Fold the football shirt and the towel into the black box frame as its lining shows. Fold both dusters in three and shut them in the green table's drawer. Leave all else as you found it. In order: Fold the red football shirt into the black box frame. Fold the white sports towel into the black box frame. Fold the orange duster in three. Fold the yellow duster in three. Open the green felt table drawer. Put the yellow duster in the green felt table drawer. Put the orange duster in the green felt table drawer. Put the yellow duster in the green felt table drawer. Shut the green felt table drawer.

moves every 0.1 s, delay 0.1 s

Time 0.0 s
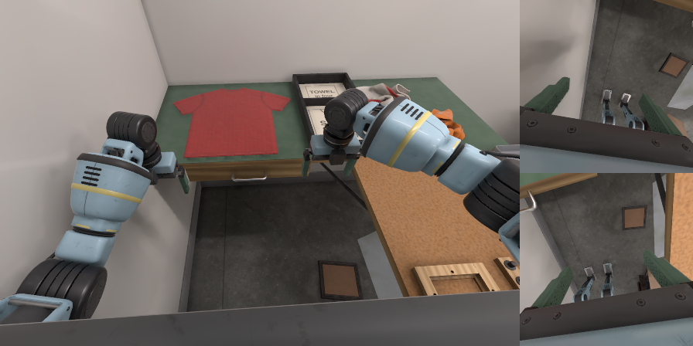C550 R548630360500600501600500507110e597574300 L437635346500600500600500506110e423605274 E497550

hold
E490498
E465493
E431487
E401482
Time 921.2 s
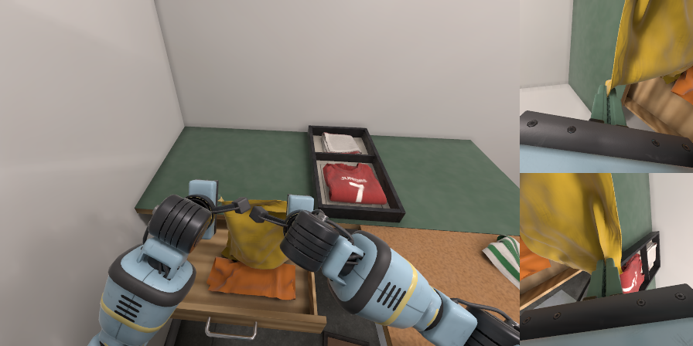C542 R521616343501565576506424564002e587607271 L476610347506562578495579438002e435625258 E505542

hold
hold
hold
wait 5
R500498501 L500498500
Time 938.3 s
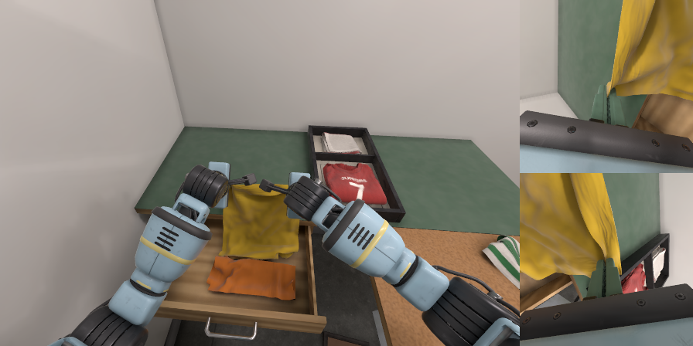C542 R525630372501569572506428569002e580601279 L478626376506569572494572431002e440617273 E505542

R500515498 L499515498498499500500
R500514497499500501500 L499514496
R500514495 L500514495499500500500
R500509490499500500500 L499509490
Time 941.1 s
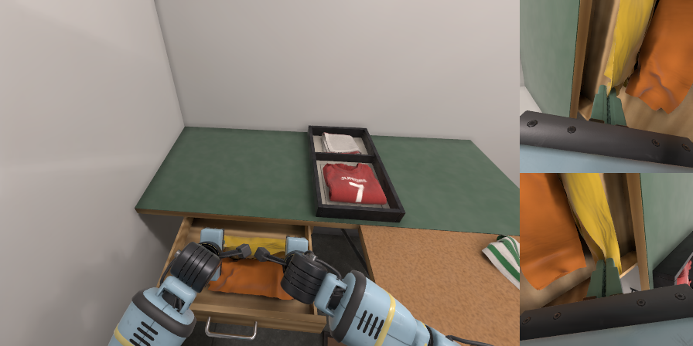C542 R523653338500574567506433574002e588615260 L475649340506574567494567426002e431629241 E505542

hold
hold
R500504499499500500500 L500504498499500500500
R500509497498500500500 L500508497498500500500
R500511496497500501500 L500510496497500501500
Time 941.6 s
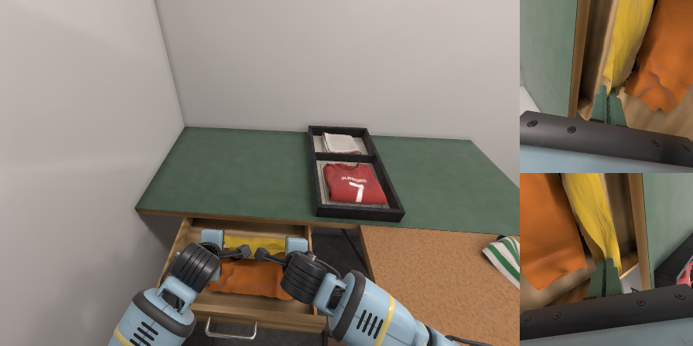C542 R523655338500575566506434575002e587616259 L475651340506575566494566425002e431629241 E505542

R499510497497500501500 L499509498497500501500
R500507502496500500500 L500508503497500500500
R501505506495500500500 L500506509497500500500
R501504509495500501500 L501504511497500500500
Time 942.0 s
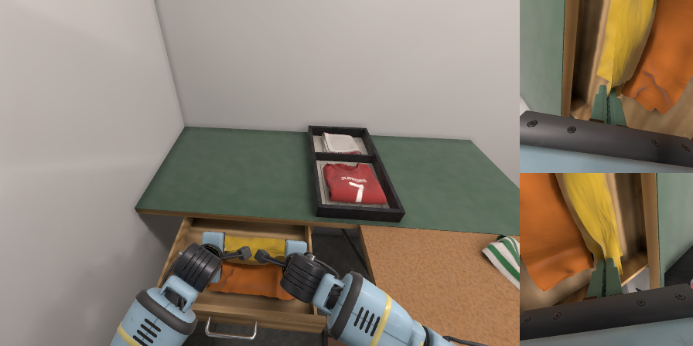C542 R522658338500579561506439579002e586615260 L475655341505578562494563422002e432629243 E505542

R501504510495500501500 L501504511497500500500
R501504509495500500500 L501505511497500500500
R501504508494500500500 L502505512497500500500
R501506509494500501500 L501508512497500500500
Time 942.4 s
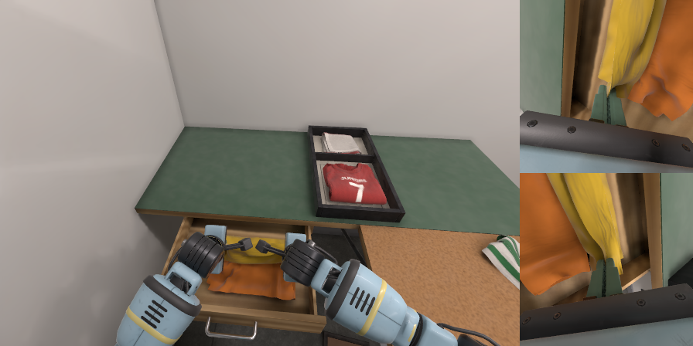C542 R523660342499584555507445583002e584614264 L475657346505581559494559420002e434628249 E505542

R501507510493500501500 L501509513497500500500
R501509510493500501500 L501511513497500501500
R500508511493500501500 L501510514497500501500
R501509510493500500500 L501510513497500500500
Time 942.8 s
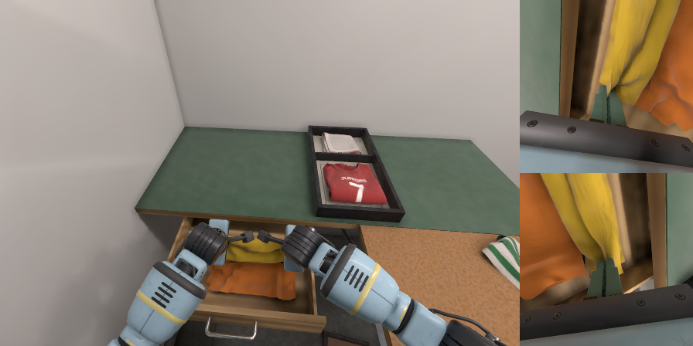C542 R523664347498589546508454589002e580611268 L476661352504583555493555417002e436626255 E505542

R501507510494500500500 L501510513497500500500
R501508507494500501500 L501511511497500500500
R500508506494500501500 L501510509497500500500
R500508506495500500500 L500510507497500500500
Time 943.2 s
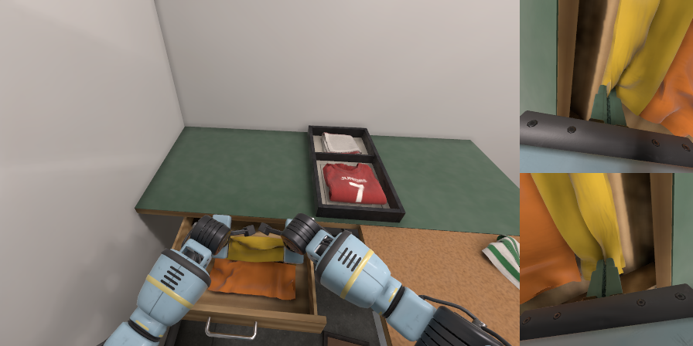C542 R523667351497593537508463593002e576609272 L476666357504586551493551414002e438624260 E505542

R500508506495500500500 L500510507497500500500
R500508506495500501500 L500511507497500500500
R501508505495500501500 L501509507497500500500
R501505503 L501506504
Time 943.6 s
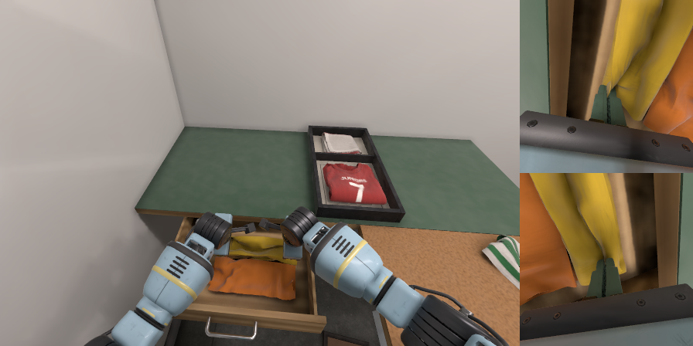C542 R524671353497595531508469595002e573607275 L476670359504588548493548413002e440622263 E505542

R500501501499500500500
R500500500
hold
R500501500499500500500
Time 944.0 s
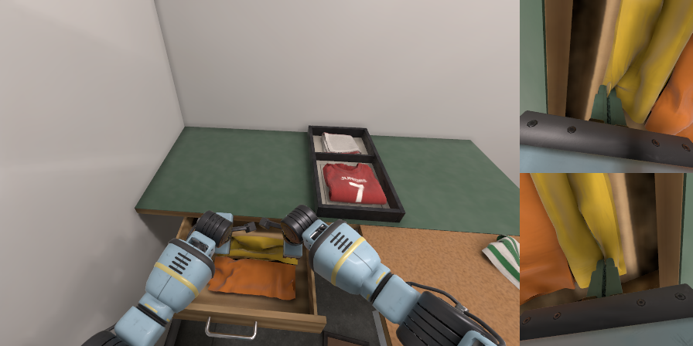C542 R524671353497596529508471595002e571606276 L477671360504588547493547412002e440621265 E505542

R500504501496499500500 L500502502
R500507503493499500510 L501504504500500500510
R500506503495500500507 L501504504500500500507
R500503502498500500510 L500502503500500500507
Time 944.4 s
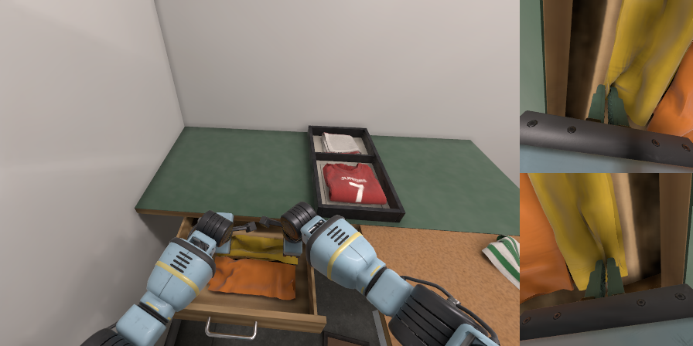C542 R524673354497597523507477597012e568605278 L477672361504588547493547412012e441621266 E505542

R501501501500500500500 L500500503
R501500501500500500512 L500500503500500500505
R500501501 L500500504
R500500502500500500508 L499499505500500500505
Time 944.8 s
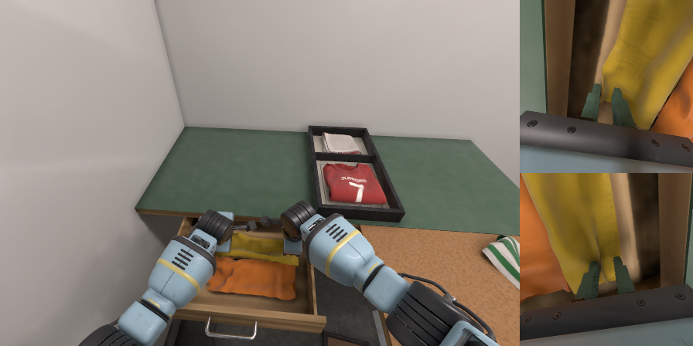C542 R524674355497597522507478597024e567604279 L477673362504588547493547412019e441620267 E505542

L499498505
R500499501 L499498505
R501496501 L499496504
R501492500 L499493503
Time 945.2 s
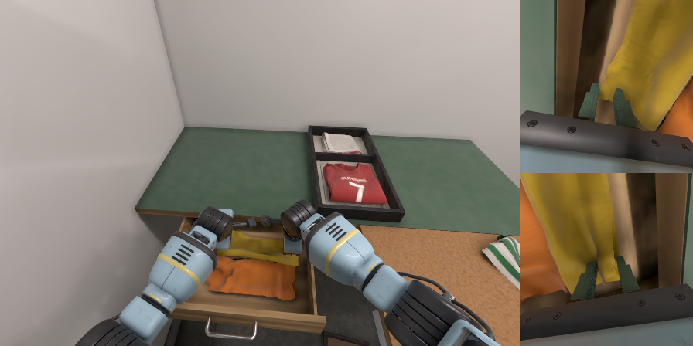C542 R524673355497597522507478597032e567603279 L476671365504588547493547412024e441619269 E505542

R502490500 L498492503e502500501
R502489499501500500503 L497491502500500500503
R502482496503500500500 L496484496501500500500
R502474492505500500500 L494475492503500500500
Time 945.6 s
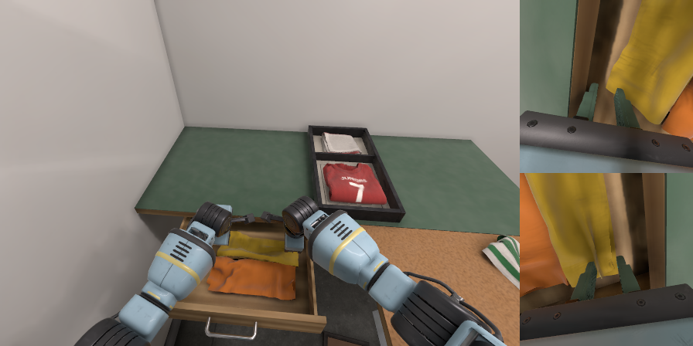C542 R525668355497597524507477597035e569603279 L475668365504588547493547412027e442619269 E505542

R503471490506500499500 L494471489504500500500
R503471490506500499500e522501494 L494471489503500500500
R503471490506500500500 L494472490503500500500
R503471490506500500500 L494472490503500500500
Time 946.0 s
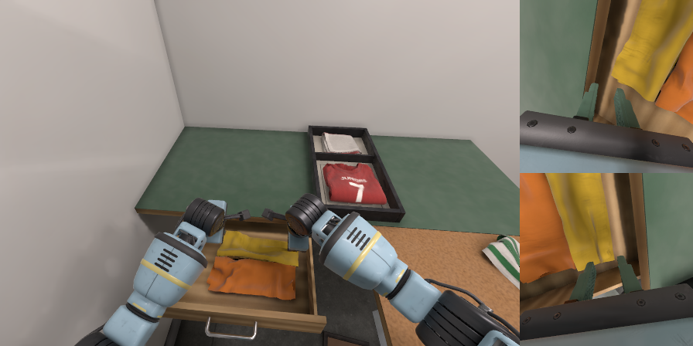C542 R526654350497594534507467594035e581605275 L472653360504585552493552415027e436622264 E505542

R502472490506500499500 L494472489503500500500
R502473491505500499500 L494474490503500500500
R501484494503500500500 L496484494
R501495499
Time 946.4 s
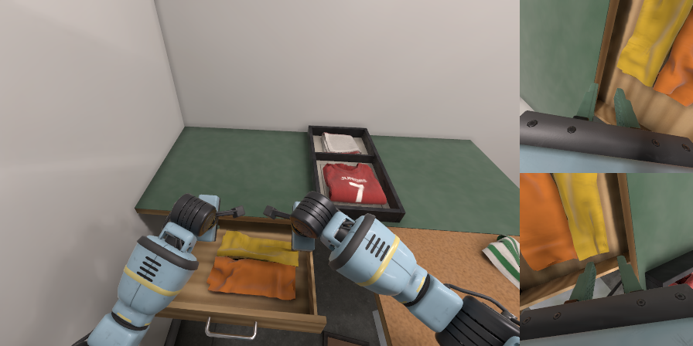C542 R527643346498591541507459591035e586605274 L470643356504583556493556417027e433623262 E505542

L500501500500500500500
hold
L500500500
hold
R496499493501500500500 L499497499501500500506
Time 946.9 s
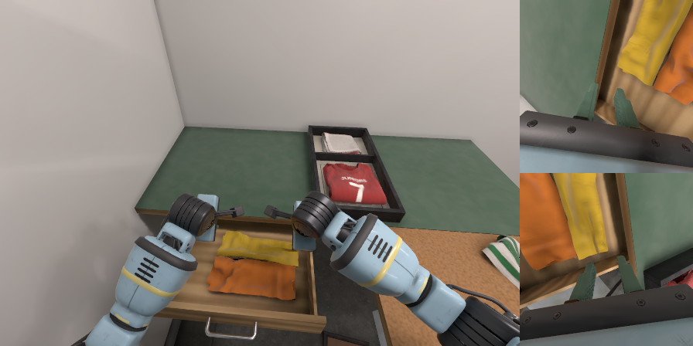C542 R527643346498591541507460591035e586605274 L470643356504583556493556417027e433623261 E505542

R490497481504499502500 L496492496
R485496472505498503500 L494488494502500500507
R483495469506498503500 L494486494503500500500
R483495470506498503500 L494487494503500499506
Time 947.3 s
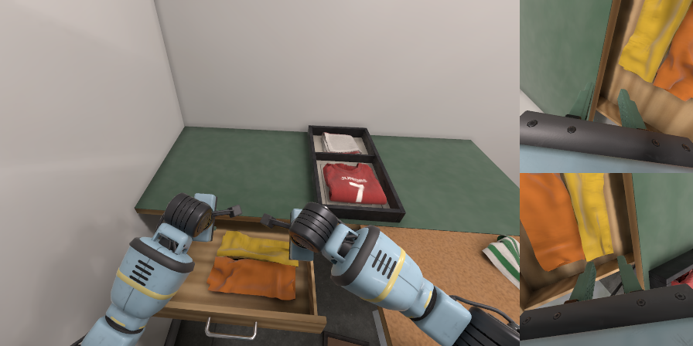C542 R522642338494589546506455589035e588609268 L468639354504582558493558419040e431623260 E505542

R483495471506498503500 L494487494503500499500
R483495471506498503500 L494487494503500500507e497502494
R483495470506498502500 L494487495503500500500e498502495
R482498470506498503500 L494487494503500500507
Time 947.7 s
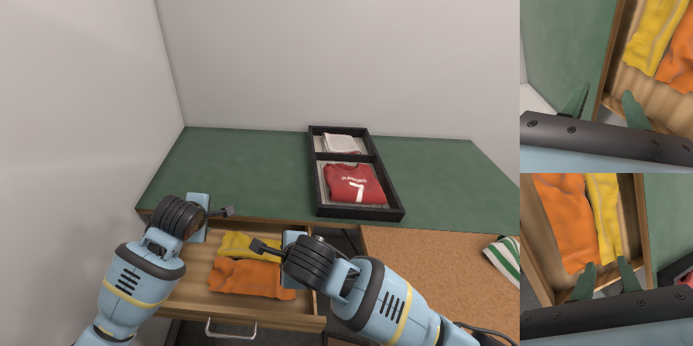C542 R515640324489584554506447584035e589614262 L466633352505579561494562421053e429624257 E505542

R481504471506498503500 L493487494502500500500
R481508471506498503500 L493488494502499500506
R480509471506497503500 L494490493503499501500
R480509471506497503497 L494492492502498502505
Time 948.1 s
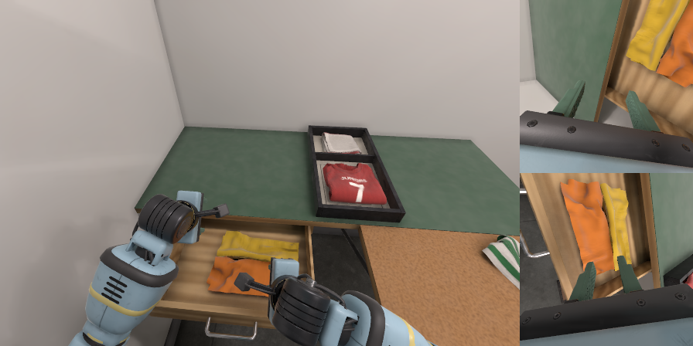C542 R507642311483578561506439579035e587619254 L463628349504576564494565424066e427625255 E505542

R481509472506497503500 L494493492502498502500
R480508471506497503500 L494493492502498501506
R480508471506497503500e495507485 L494492492502498502500
R483511475505497503500 L493492492502498502506
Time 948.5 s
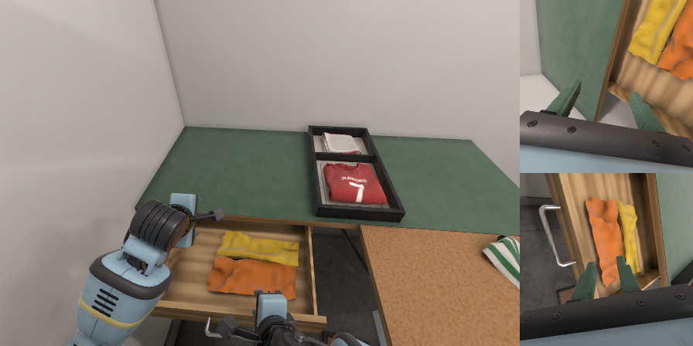C542 R498645298477571567505433574032e585623246 L460625345501574567495567426077e425625253 E505542

R488517482504498501500 L494493492502498502500
R491520486503499500500 L494493492502498502506
R491521488503499501500 L494493492502499501500
R491520488504499501500 L494492492502499501505
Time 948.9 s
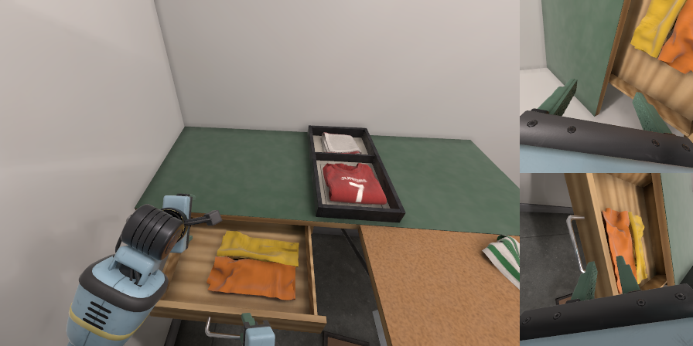C542 R493653291474566570505428569032e583625240 L457621342497572569495569428089e423626250 E505542

R491520487504499500500 L494492492502498502500
R492520487503499500500 L494493492502498502506
R492520488503499501500 L494493492502498502500
R493516491 L495494494
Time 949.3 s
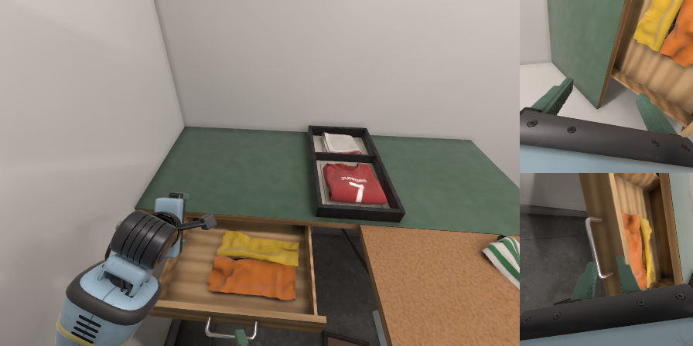C542 R490661286472563573504425566032e581627236 L455618338494570571495571430100e422626249 E505542

R497508495501500500500
hold
hold
hold
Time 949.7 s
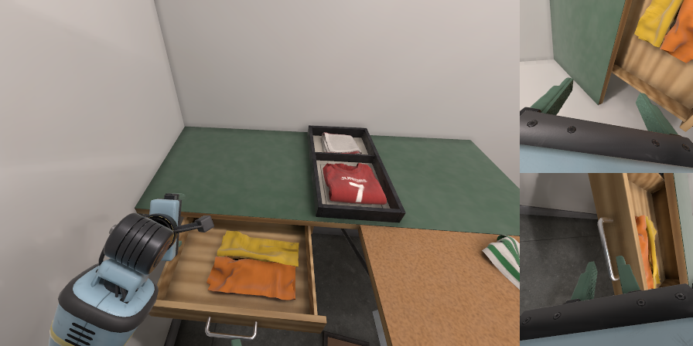C542 R488665283472561574504423564032e580627234 L454617337492569572495571430100e421626248 E505542

L500500500501500500500
hold
R499501502
R499503504
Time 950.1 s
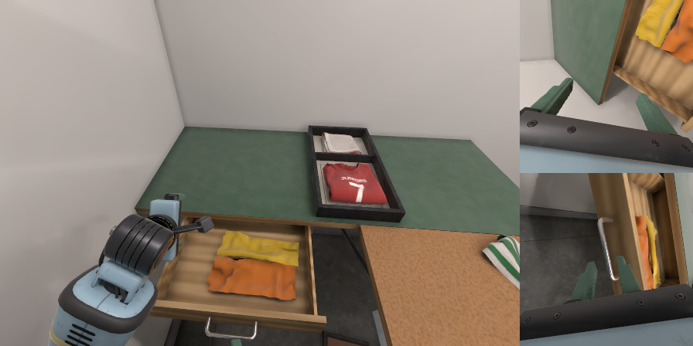C542 R488665284472561574504424564032e580627234 L454617337492569572495572431100e421626248 E505542

R498504504
R498504504
R498504504
R499503504
